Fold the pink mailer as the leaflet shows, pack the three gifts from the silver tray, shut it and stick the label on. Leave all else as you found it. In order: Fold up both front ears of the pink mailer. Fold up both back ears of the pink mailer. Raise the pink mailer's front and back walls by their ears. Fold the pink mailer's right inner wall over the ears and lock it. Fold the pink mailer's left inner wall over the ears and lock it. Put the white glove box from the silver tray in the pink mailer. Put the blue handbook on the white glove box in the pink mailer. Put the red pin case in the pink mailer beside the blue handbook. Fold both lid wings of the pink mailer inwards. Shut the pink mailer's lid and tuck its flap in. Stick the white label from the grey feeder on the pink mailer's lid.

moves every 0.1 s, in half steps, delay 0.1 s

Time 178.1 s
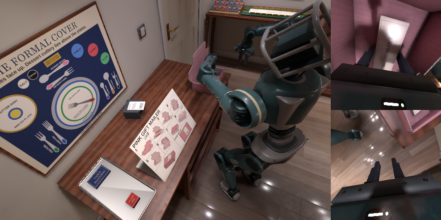C549 R608700522499600500441499581032e681633506 L554739521500600500586500449067e533663453

L500494500
L500464500
L499428498
L494398490e470436487
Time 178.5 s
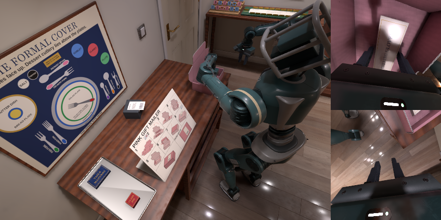C549 R608700522499600500441499581032e681633506 L554734521500600500586500449067e531659452

L486388476500500500529e457426476
L472396451e435426459
L457414425e418434441
L446428404e408440423
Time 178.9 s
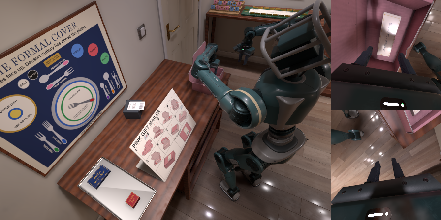C549 R608700522499600500441499581032e681633506 L550713514500600501586501449081e518643444

L442436395e410450411
L439438392e418458404
L437438393e427462396
L432434401
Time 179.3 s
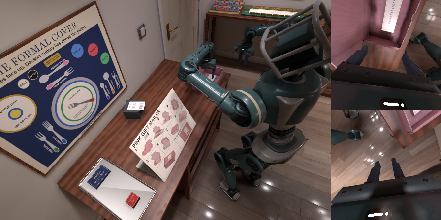C549 R608700522499600500441499581032e681633506 L538699493500600501586501449096e500634424

L429428412
L424422428
L420416437
L414412443e482480425
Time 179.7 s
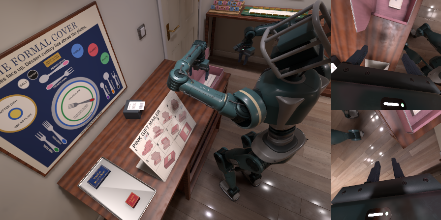C549 R608700522499600500441499581032e681633506 L523683475500600501586501449096e492630404

L413414444
L407428442
L401446439
L391466433498498501500e487514434
